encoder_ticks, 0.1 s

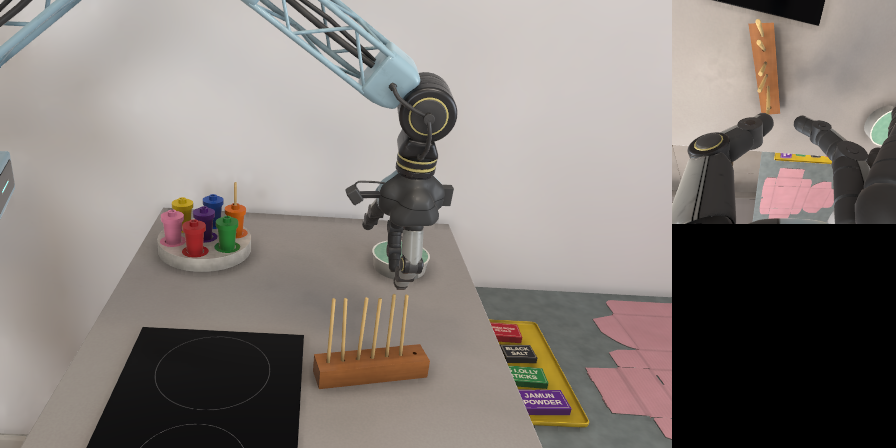R joints 19 45 4 79 2 57 -99, 820 -199 197, 0 8 -100, 13 99 8, 25, tips 0 -25 176, 30 124 157, 0 23 178, -30 122 159. Torso joints 662. Camera 452 -1009 687, 27 86 -43, 96 -27 7
2263,2560,2095,2945,2071,2699,916,25,0,-25,176,30,124,157,0,23,178,-30,122,159,662

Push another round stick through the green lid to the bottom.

2274,2580,2094,2915,2068,2707,906,25,0,-25,176,30,124,158,0,23,178,-30,125,156,662
